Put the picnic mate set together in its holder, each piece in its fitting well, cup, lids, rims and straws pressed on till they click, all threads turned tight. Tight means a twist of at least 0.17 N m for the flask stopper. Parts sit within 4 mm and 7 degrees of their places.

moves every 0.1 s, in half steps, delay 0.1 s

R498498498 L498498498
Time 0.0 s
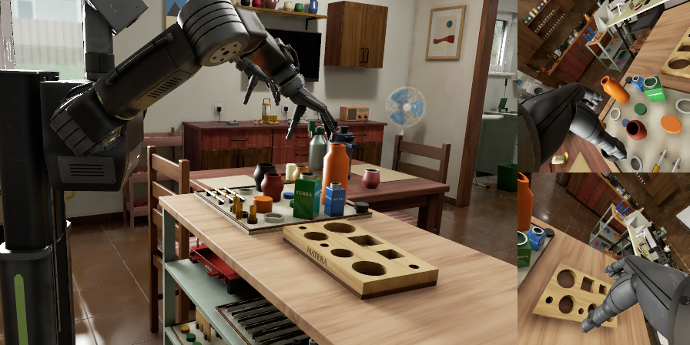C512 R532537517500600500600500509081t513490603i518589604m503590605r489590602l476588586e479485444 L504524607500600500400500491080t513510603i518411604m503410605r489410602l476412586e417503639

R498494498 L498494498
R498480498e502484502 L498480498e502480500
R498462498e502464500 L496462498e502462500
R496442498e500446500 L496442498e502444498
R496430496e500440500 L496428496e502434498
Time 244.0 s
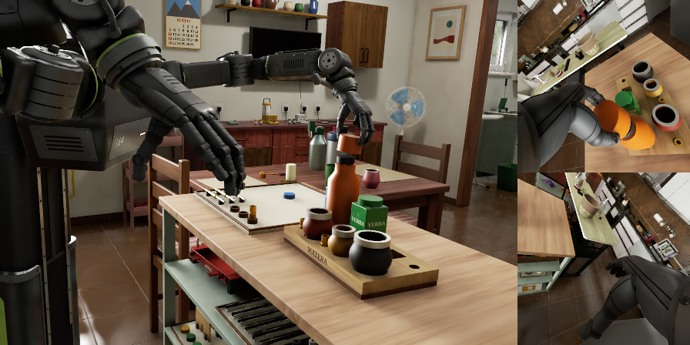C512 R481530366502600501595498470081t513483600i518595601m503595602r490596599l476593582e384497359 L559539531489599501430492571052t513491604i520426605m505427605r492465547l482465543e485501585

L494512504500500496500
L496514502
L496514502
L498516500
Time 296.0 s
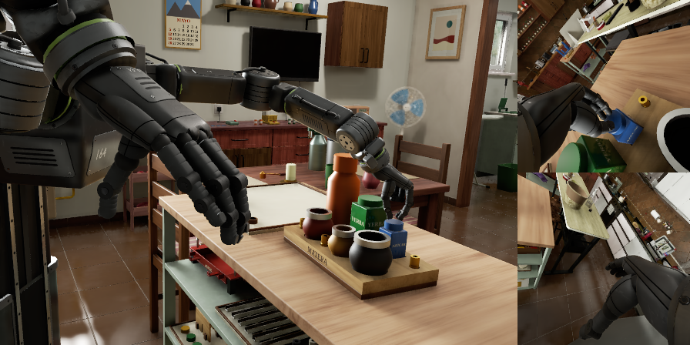C512 R482530334502600501595498470081t513483600i518595601m503595602r490596599l476593582e385496328 L578575489500600500400500492007t513470604i520451605m506451605r492466555l482467550e500511537

L498510500e505498492
L498512502
L498514502r501500500
L498516502
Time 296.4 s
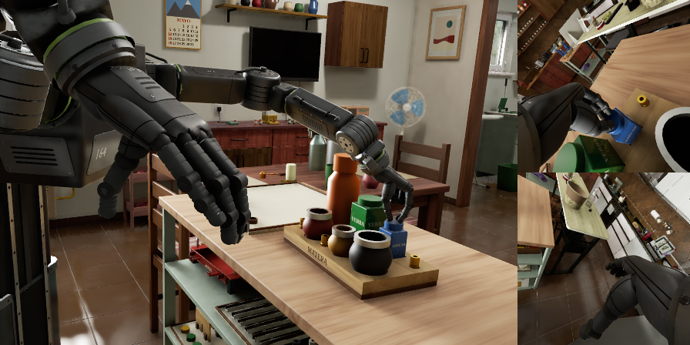C512 R482530334502600501595498470081t513483600i518595601m503595602r490596599l476593582e385496328 L578576488500600500400500492008t513471605i520450606m506450606r491466555l482467550e500511536

L498522502
L498526502m500501500
L498530502i499501500
L498532502i499501499
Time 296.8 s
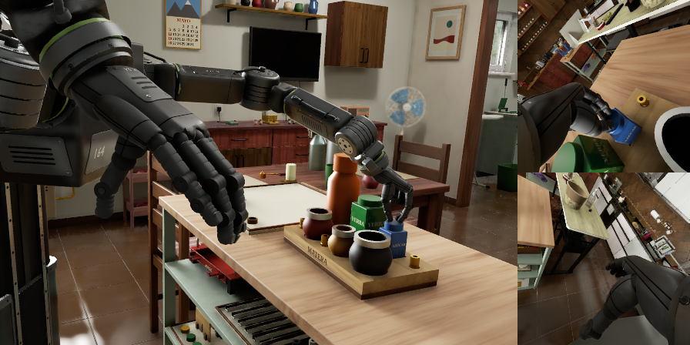C512 R482530334502600501595498470081t513483600i518595601m503595602r490596599l476593582e386496328 L578576488501600500400501492007t513470605i520450606m506450605r492466555l482467550e500511536

L498536504500500502500m500501499
L500536504t500501500
hold
Lm499500500
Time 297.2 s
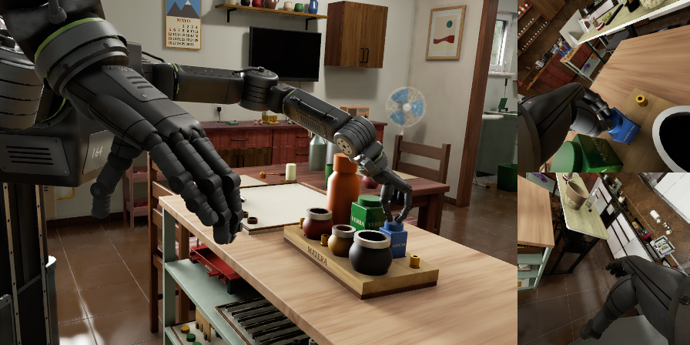C512 R481530334502600501595498469081t513483600i518595601m503595602r490596599l476593582e386496328 L577576488501600499400501492005t512469603i519451605m505451604r492466555l482467550e500512536

Li500499500
Lt502495499i500502500m500502499r500500499l500500499
Lt502489497i500504499m500505498r500500497l500500498
L502532504t503487495i499506498m500506497
L502514504t502494497i500501499m500500499r500500499
L504492504t501507500i500492500m500488502r499500501l500500501
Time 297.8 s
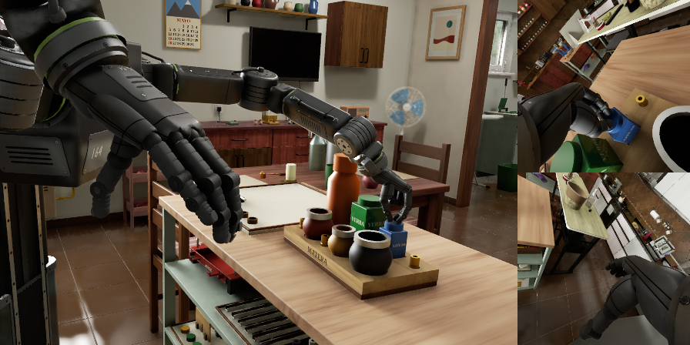C512 R481530334502600501595498470081t513483600i518595601m503595602r490596599l476593582e386496328 L578577488501600499400501492000t513463602i519452604m505456602r492466553l482467548e501512536

L498468504t499522503i501484502m500482503
L496444504t499523504i501481503m500482503r500500502
L494412504
L492388505t500506500i500496500m500496500e491446513
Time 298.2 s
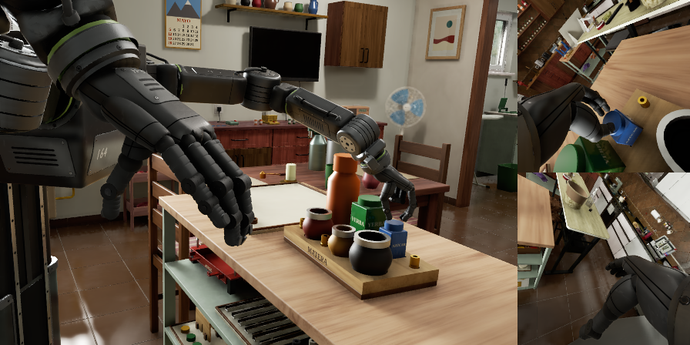C512 R483530334502600501595499470081t513483600i518595601m503595602r490596599l476593582e385496328 L578573489500600500400500492031t513482604i520438605m505438605r492466555l482467550e500509537

L485370513498500500500t500501500
L478364524496498500500i500501500m500501500
L458372547494496498500
L438390567492496497500
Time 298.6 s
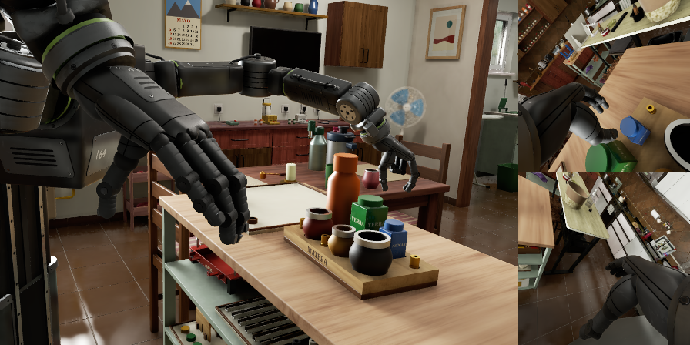C512 R482530334502600501595498470081t513483600i518595601m503595602r490596599l476593582e385497328 L577556490501600499400501492036t513485604i520436605m505436605r492466555l482467550e498503540

L417418590488494495500
L403446605486492495500
L397470614487492493500e381510609
L394488616487492493500
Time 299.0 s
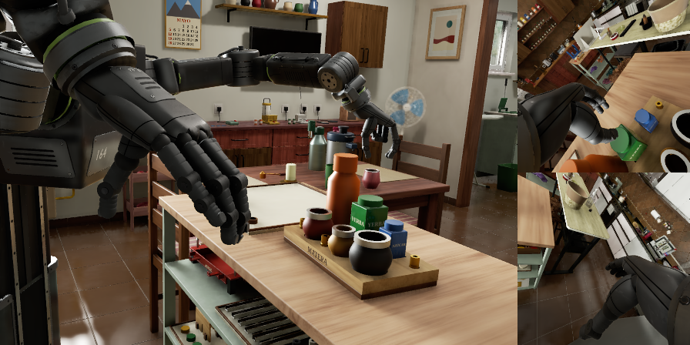C512 R482530334502600501595499470081t513483600i518595601m503595602r490596599l476593582e385497328 L567542501503600494401503489036t513485605i520436605m505436605r492466555l482467550e487499554

L392502616487492493500
L392512616485492493500
L392516616485490493500
L392522618487490493500
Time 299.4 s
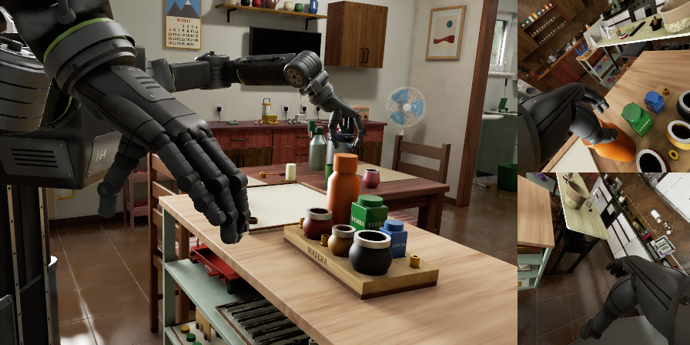C512 R482530334502600501595499470081t513483600i518595601m503595602r490596599l476593582e386497328 L550541520509599486402507484036t513485605i520436605m505436605r492466555l482467550e460505572

L392524616487490493500
L392526616487492493500
L393528614487492493500
L393530614487492491500
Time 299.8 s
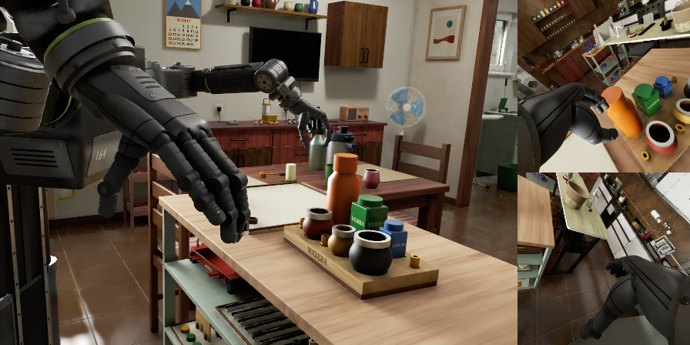C512 R482530334502600501595499470081t513483600i518595601m503595602r490596599l476593582e386497328 L536544536513597480403509479036t513485605i520436605m505436605r492466555l482467550e442511577

L393532614487490491500e341546479
L395534614489490491500e350548468
L395536612489490491500
L397538612489492491500
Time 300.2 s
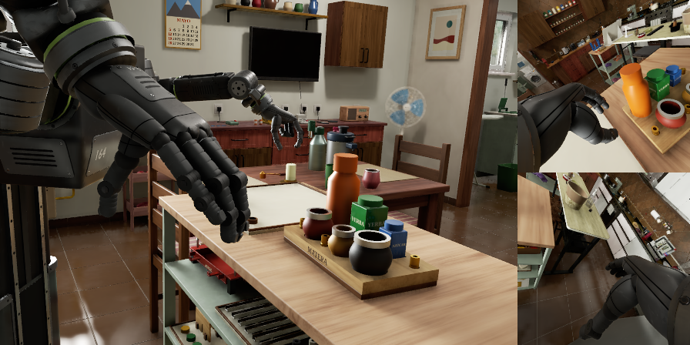C512 R482529334502600501595498470081t513483600i518595601m503595602r490596599l476593582e386497327 L520548553519595474404512474036t513485605i520436605m505436605r492466555l482467550e417518575

L397538610487492491500
L397540612489492491500e404540446
L397542612489490489500e420546445
L397544612489490489500e436554447
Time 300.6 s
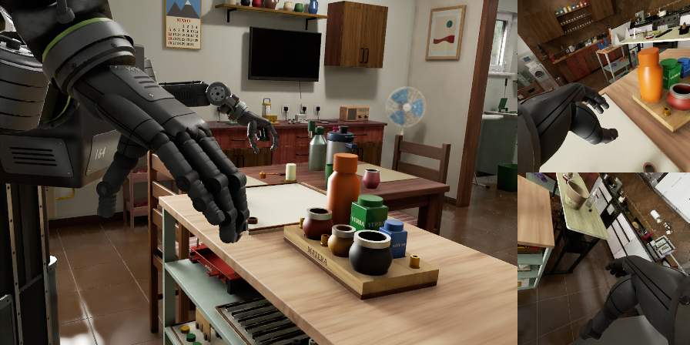C512 R482530334502600501595498470081t513483600i518595601m503595602r490596599l476593582e386497328 L505554570525592469406515469036t513485605i520436605m505436605r492466555l482467550e398524568

L399546610489492489500e450554450
L399548608489492489500e465556455
L401552606489492489500e479554462
L401556604491492491500e492552471
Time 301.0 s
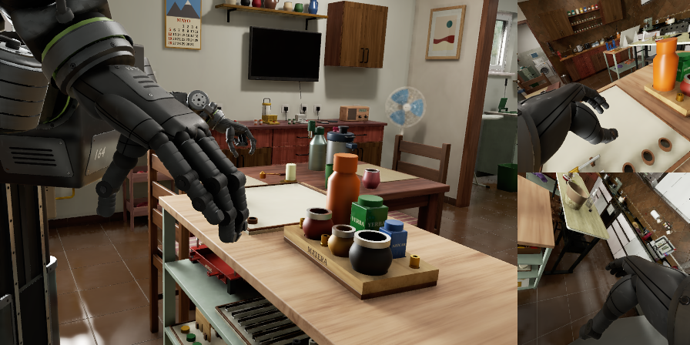C512 R482529334502600501595498470081t513483600i518595601m503595602r490596599l476593582e386497328 L490561587532588465409518463036t513485605i520436605m505436605r492466555l482467550e389532560

L403564603491492491500
L408574597491492491500
L423588584493494491500
L438600567495494494500
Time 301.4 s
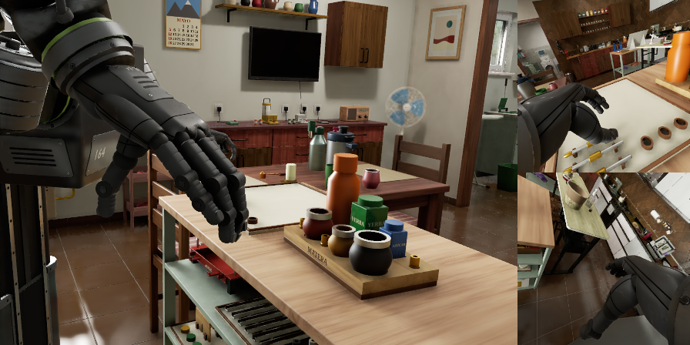C512 R482530334502600501595498470081t513483600i518595601m503595602r490596599l476593582e386497328 L474571604539583461412521458036t513485605i520436605m505436605r492466555l482467550e390542556

L460600543
L478590522
L491564509
L498538502
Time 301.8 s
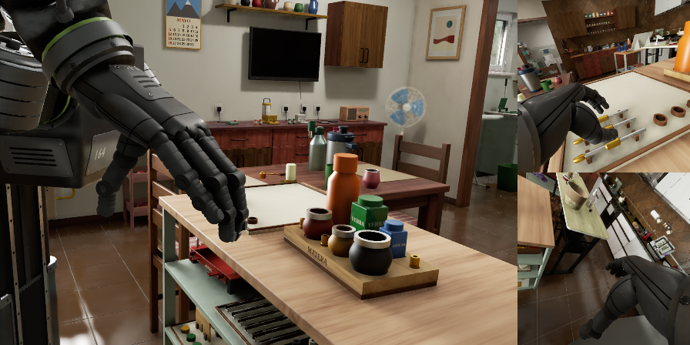C512 R482529334502600501595498470081t513483600i518595601m503595602r490596599l476593582e386497328 L468584611542581460413523456036t513485605i520436605m505436605r492466555l482467550e394547556

L500518500
L500508500
hold
hold
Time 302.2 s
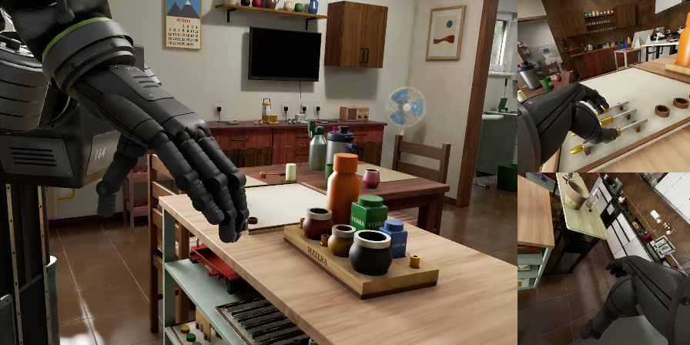C512 R482530334502600501595498470081t513483600i518595601m503595602r490596599l476593582e386497328 L467589611542582460413522456036t513485605i520436605m505436605r492466555l482467550e396549555

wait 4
L502500498
hold
hold
L502500498
hold
hold
L502520500t500495500i500505500m500505500
L502538500498498500500
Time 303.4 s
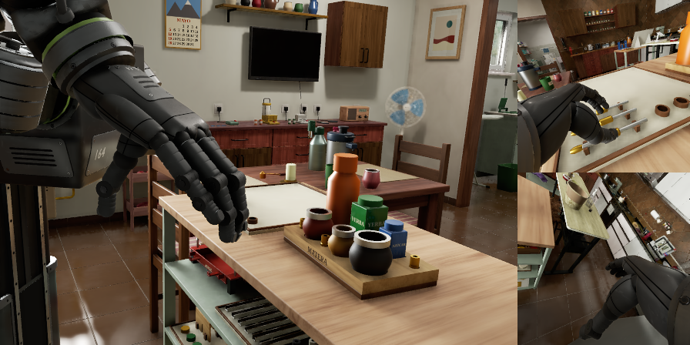C512 R482530334502600501595498470081t513483600i518595601m503595602r490596599l476593582e386497328 L467589611541582460413522456036t513485605i520436605m505436605r492466555l482467550e396549555

L502554502t500495500i500505500m500505500
L502556500t500495500i500505500m500505500
L502546500500498502500t500496500i500505500m500505500
L502534500t500495500i500505500m500505500
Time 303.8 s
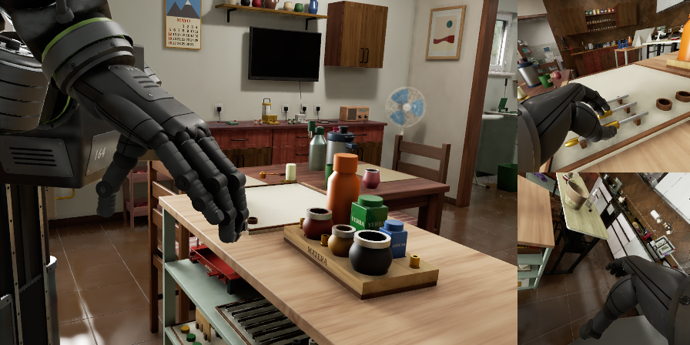C512 R482530334502600501595498470081t513483600i518595601m503595602r490596599l476593582e386497328 L468597612542581460414522455023t513479605i520443605m505443606r492466555l482467550e400552555

L500520500t500495500i500505500m500506500
L500510500500500500500i500505500m500506500
Lt500495500i500505500m500506500
Lt500495500i500506500m500501500
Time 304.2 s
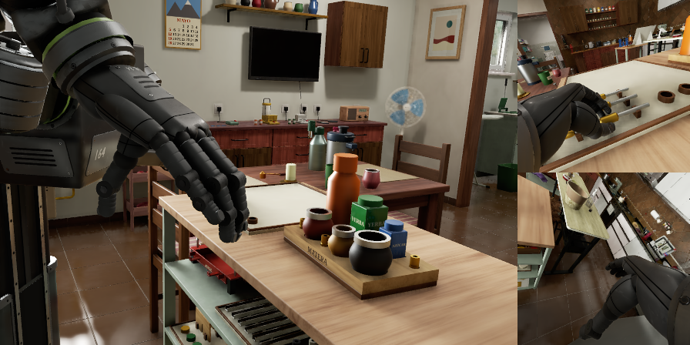C512 R482530334502600501595498470081t513483600i518595601m503595602r490596599l476593582e386497328 L468600612542582460414521454012t513474605i520449606m505449606r492466555l482467550e401553555

L500500500502502498500t500497499i500502499m500502498
Lt500493497i499503498m500504497r500500499
Lt501489496i498505498m500507497r500500497l500500498
L500496498t501488496i498506498l501500498
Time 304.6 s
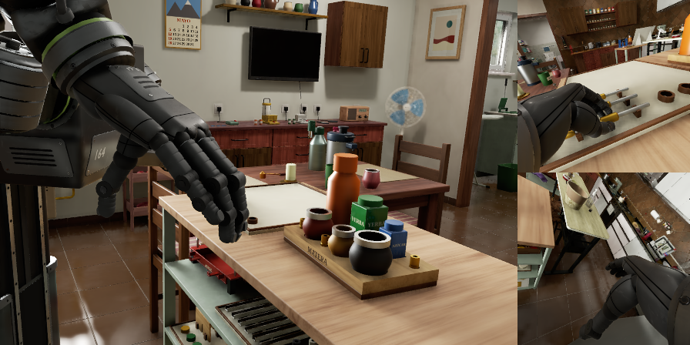C512 R482530334502600501595498470081t513483600i518595601m503595602r490596599l476593582e386497328 L468600612542582460414522455011t513473605i521450605m505449605r492466555l482467550e401553555

L500478498500502500500
L504458494502504500500r500500498l501499498
L518440479510512505500r500500498l500500498e467466505
L533432459517520511500r500500498e457446511
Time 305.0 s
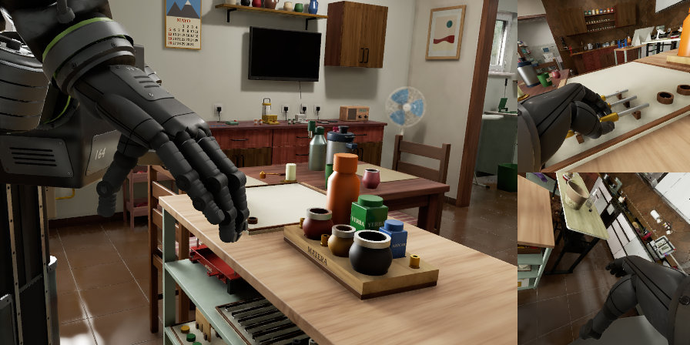C512 R482529334502600501595498470081t513483600i518595601m503595602r490596599l476593582e386497328 L468598612542582460413523456010t513473604i519450605m505450605r492466552l483467547e400553555

L549436440525528514500r500500498l500500498e457432517
L558446426531534517500e464424523
L563454419533538515500r500500498l500499498e474428524
L565462417535540515500
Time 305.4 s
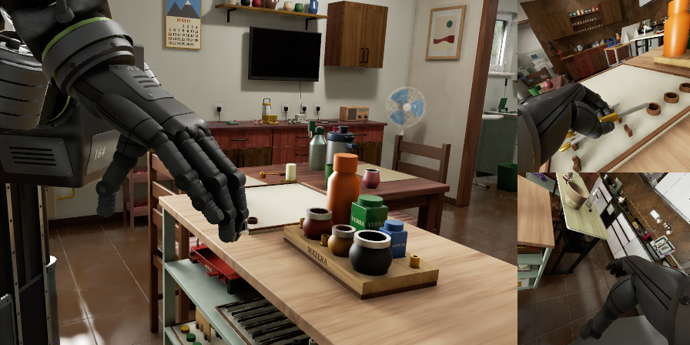C512 R482530334502600501595498470081t513483600i518595601m503595602r490596599l476593582e386497328 L475588603530590467406521472010t513473604i519450605m505450605r492466550l482466545e393541558

L565464415535540511500
L565466417537540509500r499499499l500499499
L563466417538540507500
L563466417538540505500
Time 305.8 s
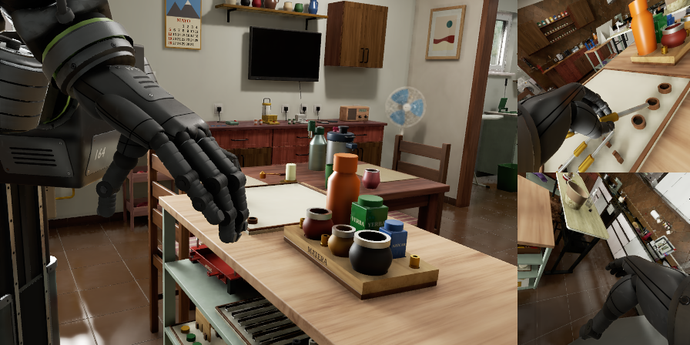C512 R482530334502600501595498470081t513483600i518595601m503595602r490596599l476593582e386497328 L483583593519596478402518492010t513473604i519450605m505450605r492466548l482465544e392535561

L561468417538538503500
L561468417538538501500r500499499
L561470417538538499500
L561470417538540497500e536472527
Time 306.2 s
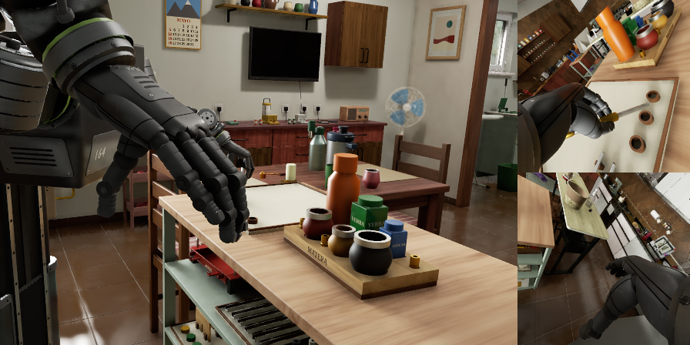C512 R482530334502600501595498470081t513483600i518595601m503595602r490596599l476593582e386497328 L493578579513599497403514519010t513473604i519450605m505450605r491465547l482465543e396527566

L561472417539540493500e540478525
L559472416539540491500e542484523
L559472416537540489500e546490522
L557472418537538487500
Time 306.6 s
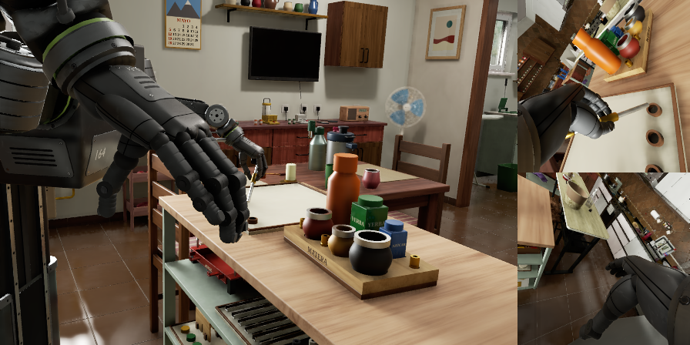C512 R482530334502600501595498470081t513483600i518595601m503595602r490596599l476593582e386497328 L503574567517597515409510541010t513473604i519450605m505450605r491465547l482465543e402524570

L557474418535538485500
L557474418535538483500
L557474418534540481500
L557476418534540479500
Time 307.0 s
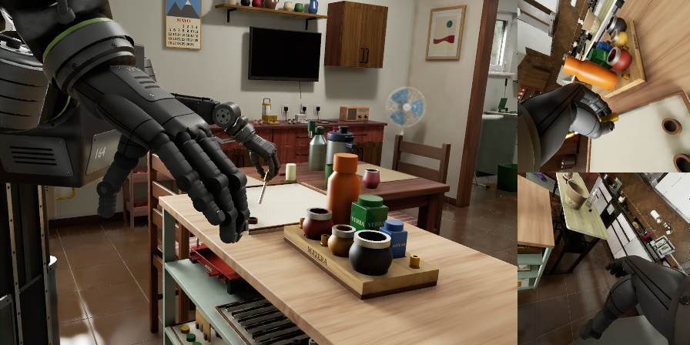C512 R482530334502600501595498470081t513483600i518595601m503595602r490596599l476593582e386496328 L512570555529591528420507560010t513473604i519450605m505450605r491465547l482465543e411522573

L557476420532540476500e565498515
L555478420532540476500
L554478422530538474500
L554480422528538472500
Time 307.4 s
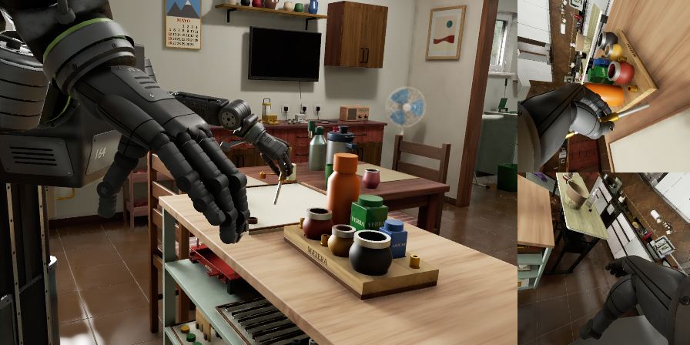C512 R482530334502600501595498470081t513483600i518595601m503595602r490596599l476593582e386497328 L520566545544583535433504574010t513473604i519450605m505450605r491465547l482465543e418521575

L552486426524538472500e573472510
L548494430522536472500e574466508
L537512445516528479500t500489497i500506498r500499500e564470505
L525530462511520485500e550478504
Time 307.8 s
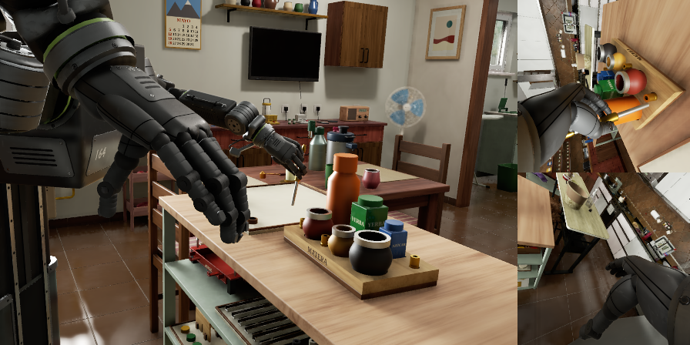C512 R482530334502600501595498470081t513483600i518595601m503595602r490596599l476593582e386497328 L530564533563569536451500587010t513473604i519450605m505450605r491465547l482465543e432517577

L512532479e534488501
L505526490502506494500e524488500
hold
hold
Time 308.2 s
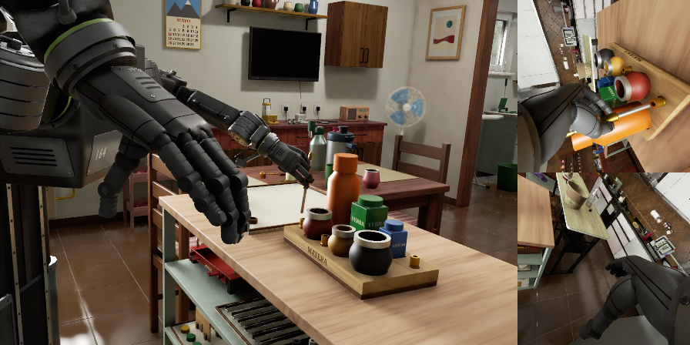C512 R482530334502600501595498470081t513483600i518595601m503595602r490596599l476593582e386497328 L532568529569564534456499590010t513473604i521450605m505450605r492464547l482465543e436515577

hold
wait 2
L498500500
hold
L496502500502500498500
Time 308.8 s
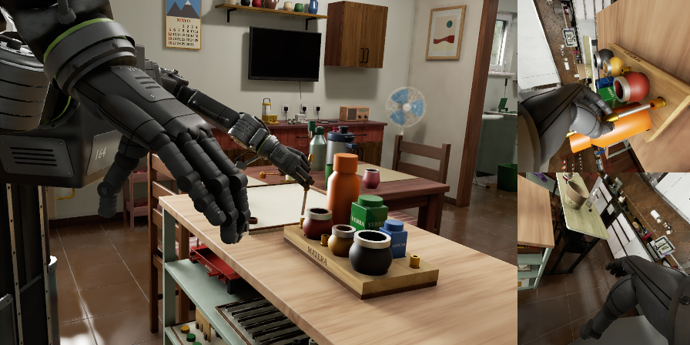C512 R482530334502600501595498470081t513483600i518595601m503595602r490596599l476593582e386497328 L533568529570564533457500590010t513473604i521450605m505450605r492464547l482465543e437514577

L494504502502500494500
L490508501503500490500
L490508499501500488500e490504501
L490506499501502488500e494500500
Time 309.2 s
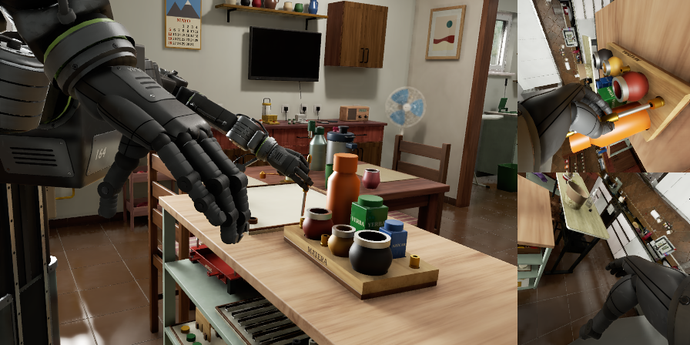C512 R482530334502600501595498470081t513483600i518595601m503595602r490596599l476593582e386497328 L532569529571561534457500590010t513473604i521450605m505450605r492464547l482465543e436515577

L492504499
L494502500
L496502500500500498500
hold
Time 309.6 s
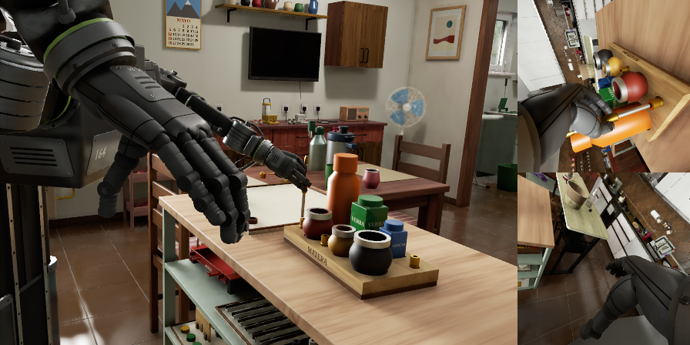C512 R482530334502600501595498470081t513483600i518595601m503595602r490596599l476593582e386497328 L531570528574558534458502591010t513473604i521450605m505450605r492464547l482465543e435515577

hold
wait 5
L496498502
hold
hold
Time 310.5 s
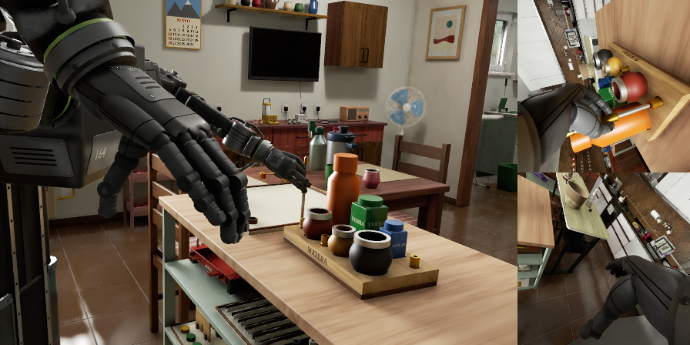C512 R482530334502600501595498470081t513483600i518595601m503595602r490596599l476593582e386497328 L531570529574558534457502590010t513473604i521450605m505450605r492464547l482465543e435515577

hold
hold
L502500500500500498500t501488496
L506502500e512492501
L506504500
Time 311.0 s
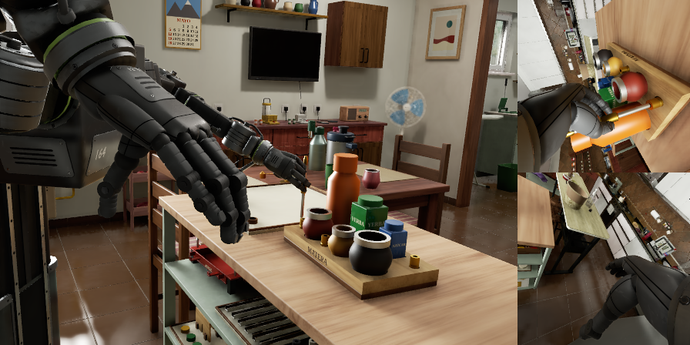C512 R482530334502600501595498470081t513483600i518595601m503595602r490596599l476593582e386497328 L531570529574558534457502590010t513473604i521450605m505450605r492464547l482465543e435515577

L504506500
L502508500
L500510500
L498514500
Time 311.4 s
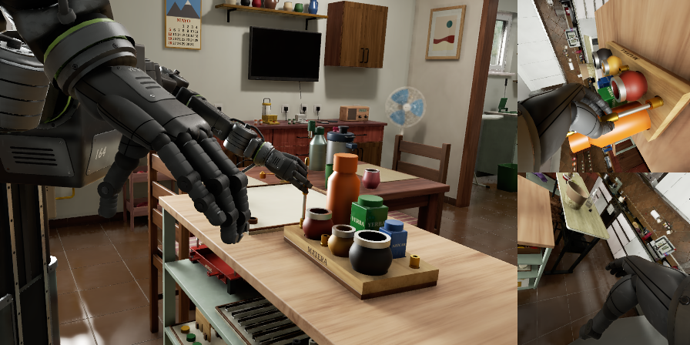C512 R482530334502600501595498470081t513483600i518595601m503595602r490596599l476593582e386496328 L532571529575557534457502590009t513472604i521450605m505450605r492464547l482465543e437514577

L498516500e512496501
L498514500e512496499
L498512500e512496499
L498512500e510498499
